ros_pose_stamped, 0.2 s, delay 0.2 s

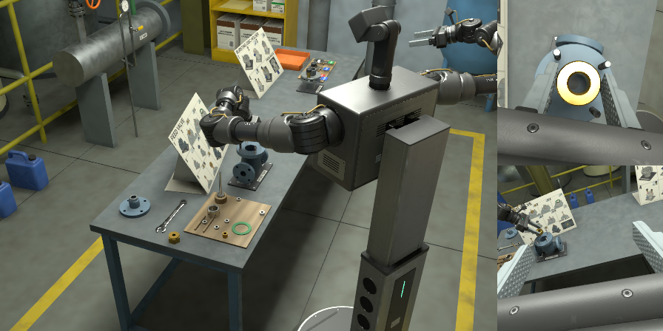R 334 -521 1393, 82 49 -29, 50 -87 -4, 110. L 657 41 1013, 29 -45 -84, -84 -54 0, 48. Base. Camera -902 1165 2118, 68 -48 -55, -58 -81 0
right_pose: {position: {x: 0.3337, y: -0.5209, z: 1.3930}, orientation: {x: -0.779, y: -0.195, z: -0.571, w: 0.171}}
right_gripper: {position: 0.1100}
left_pose: {position: {x: 0.6565, y: 0.0412, z: 1.0132}, orientation: {x: 0.842, y: -0.460, z: 0.248, w: 0.135}}
left_gripper: {position: 0.0479}
base: {forward: 0.0000, left: 0.0000, turn_left: 0.000}

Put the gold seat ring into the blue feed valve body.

right_pose: {position: {x: 0.3334, y: -0.5206, z: 1.3932}, orientation: {x: -0.779, y: -0.195, z: -0.571, w: 0.171}}
left_pose: {position: {x: 0.6542, y: 0.0417, z: 0.9923}, orientation: {x: 0.842, y: -0.459, z: 0.248, w: 0.135}}
left_gripper: {position: 0.0379}
